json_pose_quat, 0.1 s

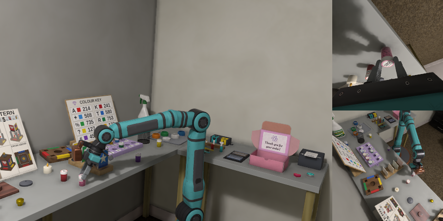R 208 633 990, 10 44 -89, -97 23 0, 34. Camera -1062 1256 1609, 73 -65 -19, -66 -75 7
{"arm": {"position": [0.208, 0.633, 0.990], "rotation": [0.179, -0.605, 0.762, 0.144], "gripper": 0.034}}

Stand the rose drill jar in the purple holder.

{"arm": {"position": [0.208, 0.630, 1.007], "rotation": [0.178, -0.604, 0.764, 0.143], "gripper": 0.028}}
